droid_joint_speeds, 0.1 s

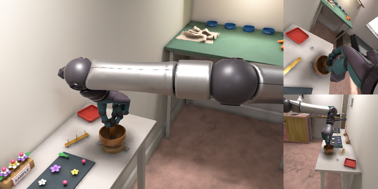R joints -25 76 -65 43 28 98 110, 658 -33 98, 0 1 -100, -55 -84 0, 17, tips 15 28 124, 23 60 126, 7 60 125, -10 40 61, -21 40 55. Torso joints 658. Camera 507 717 640, 7 -86 -51, -100 -8 0

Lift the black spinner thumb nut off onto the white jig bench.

[-0.60, -0.33, -0.03, 1.17, -0.12, -1.62, -1.61, 0.98, 0.008, 0.013, 0.002, 0.000, 0.000, 0.000, -0.008, -0.010, -0.001, 0.000, 0.000, 0.000, -0.003, 0.003, -0.013, 0.003]
